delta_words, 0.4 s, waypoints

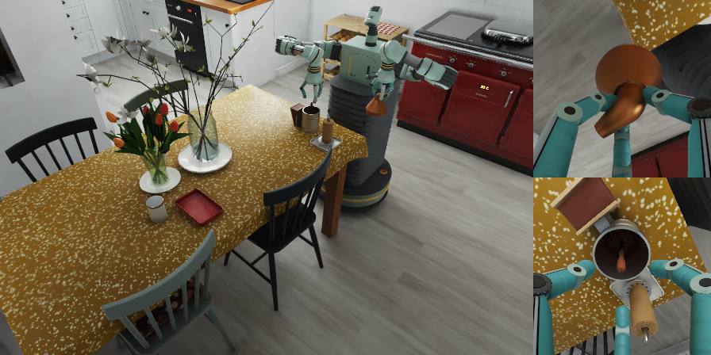R 226 998 1849, 0 100 0, 93 0 -36, 67, tips 0 -41 147, 36 21 146, -36 21 146. L 550 921 1697, 0 100 0, -69 0 72, 22, tips 0 33 145, 11 -6 146, -9 -5 145. Base. Camera 1205, -2 65 76, 100 2 0

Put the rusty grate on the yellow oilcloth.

R left 1 down 3 away 3 tipaway 0 close 1t500502500i499499500m501499500 L near 1 close 15t500470486i471524473m526518478 B500500500
